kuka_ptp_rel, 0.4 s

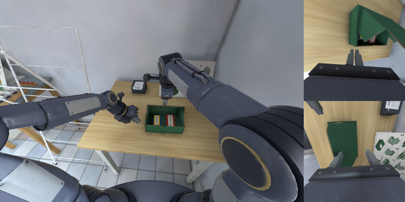R joints -70 31 -53 82 -1 66 -70, 492 -46 1053, 34 0 -94, 94 0 34, 72. L joints -14 10 -4 115 10 42 2, 418 96 934, 20 -47 -86, -4 -88 47, 4. Torso joints 411. Base. Camera 55 4 1430, 73 3 -69, 4 -100 0

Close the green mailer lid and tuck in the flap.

R: GRIP(72.1)
L: PTP_REL {A1 17.81, A2 6.43, A3 3.87, A4 2.32, A5 34.42, A6 5.40, A7 -32.26}
L: GRIP(0.0)
